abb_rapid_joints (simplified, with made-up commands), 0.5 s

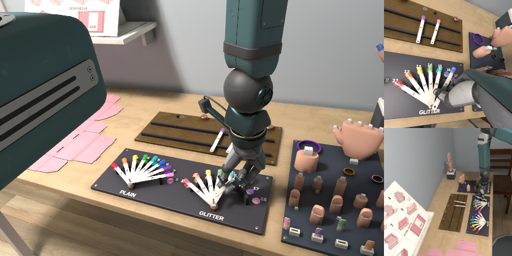R joints 35 67 118 -7 4, 322 -165 850, -44 36 -82, 64 -51 -57, 0, tips 43 46 119, 20 46 120, 5 40 63. Torso joints 863. Base. Camera -45 -256 1273, 76 33 -56, 34 -93 -9
MoveAbsJ [35.3,67.4,117.6,-7.2,3.6], v10, fine, tool0;
g_MoveTo 0.0;
Set_thumb [43.3,46.1,119.1];
Set_index [20.4,45.7,119.6];
Set_middle [5.1,39.7,62.9];
Set_torso [863.2];
Set_base [0.0,0.0,0.0];

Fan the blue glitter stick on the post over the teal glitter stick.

MoveAbsJ [35.3,68.1,117.8,-8.0,3.4], v10, fine, tool0;
Set_thumb [42.4,46.9,119.5];
Set_index [20.4,45.9,119.7];
